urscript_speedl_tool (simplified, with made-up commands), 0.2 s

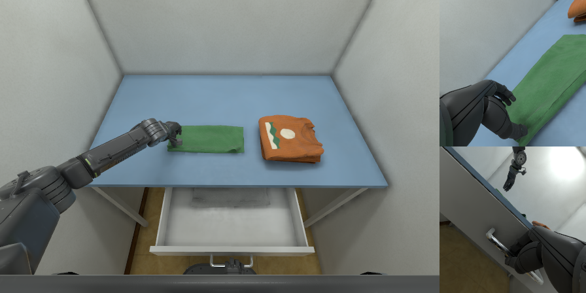R 32 788 52, 0 87 50, -1 -50 87, 0, tips 13 35 103, 18 44 106, 4 43 104, -10 44 103, -23 48 93. L -176 632 486, 2 100 8, -17 8 -98, 47, tips 12 -9 105, 18 -69 105, 4 -69 105, -11 -69 102, -23 -71 92. Base. Head 0 54. Camera 1498, 0 82 58, 100 0 0

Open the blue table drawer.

right: speedl(in_tool([0.000, -0.006, -0.004, 0.00, 0.00, 0.00]), a=5)
right: rq_move(255)
right: set_thumb([0.000, 0.000, 0.000])
right: set_index([0.000, 0.000, 0.000])
right: set_middle([0.000, 0.000, 0.000])
right: set_ring([0.000, 0.000, 0.000])
right: set_little([0.000, 0.000, 0.000])
left: speedl(in_tool([0.000, 0.000, 0.000, 0.00, 0.00, 0.00]), a=5)
left: rq_move(106)
left: set_thumb([0.000, 0.000, 0.000])
left: set_index([0.000, 0.000, 0.000])
left: set_middle([0.000, 0.000, 0.000])
left: set_ring([0.000, 0.000, 0.000])
left: set_little([0.000, 0.000, 0.000])
set_base([0.000, 0.000, 0.00])
set_head([0.00, 0.00])
